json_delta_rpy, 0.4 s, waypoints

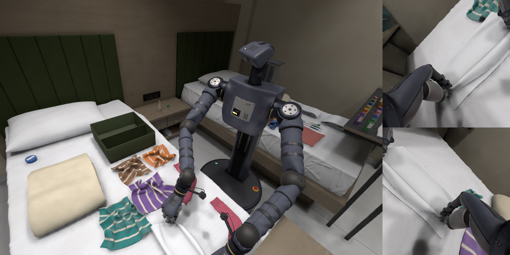R 681 46 604, 2 0 -100, 100 10 2, 0, tips 18 39 125, 22 53 126, 8 51 126, -12 47 122, -28 49 109. L 708 293 603, 2 -1 -100, -95 31 -2, 0, tips 17 -38 125, 22 -53 127, 5 -51 126, -12 -47 122, -28 -49 109. Base. Camera 998 371 1437, -64 -53 -56, -68 73 7

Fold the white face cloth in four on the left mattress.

{"right": {"position": {"x": 0.0, "y": 0.0, "z": -4.0}, "rotation": {"roll": -0.1, "pitch": 1.3, "yaw": 0.0}, "thumb": {"thumb_x": 3.2, "thumb_y": 41.8, "thumb_z": -24.8}, "index": {"index_x": -4.3, "index_y": -26.1, "index_z": -13.3}, "middle": {"middle_x": -3.6, "middle_y": -12.4, "middle_z": -6.9}, "ring": {"ring_x": 0.0, "ring_y": 1.0, "ring_z": 0.0}, "little": {"little_x": 0.1, "little_y": 0.0, "little_z": 0.0}}, "left": {"position": {"x": -1.4, "y": 1.5, "z": -4.0}, "rotation": {"roll": 0.3, "pitch": 0.2, "yaw": 0.0}, "thumb": {"thumb_x": 4.5, "thumb_y": -42.5, "thumb_z": -24.5}, "index": {"index_x": -4.3, "index_y": 27.1, "index_z": -13.4}, "middle": {"middle_x": -0.1, "middle_y": 12.3, "middle_z": -6.9}, "ring": {"ring_x": 0.0, "ring_y": -0.7, "ring_z": 0.0}, "little": {"little_x": 0.1, "little_y": 0.0, "little_z": 0.0}}}
